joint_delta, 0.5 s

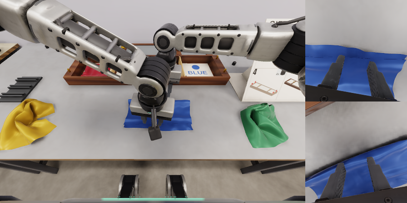R joints 90 19 -97 89 95 -85 -101, 435 -39 51, -10 0 -100, -17 -99 2, 38. L joints 107 11 -113 119 90 -67 96, 313 1 50, 10 0 -100, 17 99 2, 41. Torso joints 326. Base. Head 0 52. Camera 115 0 412, 61 0 -79, 0 -100 0

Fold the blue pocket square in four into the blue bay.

R487466504466494501405500 L491455502467500504610500 B500500500
